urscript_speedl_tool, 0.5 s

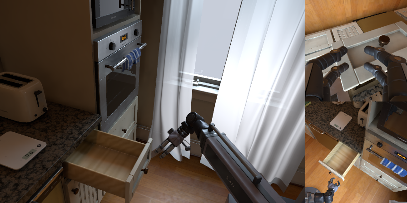R 108 828 873, -62 78 -12, -30 -38 -88, 31, tips 19 -23 147, 18 23 147, -18 23 147, -18 -23 147. Camera 1649, 4 52 86, 100 -8 0

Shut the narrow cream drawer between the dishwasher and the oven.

speedl(in_tool([0.021, -0.016, 0.031, 0.00, 0.00, 0.00]), a=5)
rq_move(194)
set_thumb([0.000, 0.000, 0.000])
set_index([0.000, 0.000, 0.000])
set_middle([0.000, 0.000, 0.000])
set_ring([0.000, 0.000, 0.000])
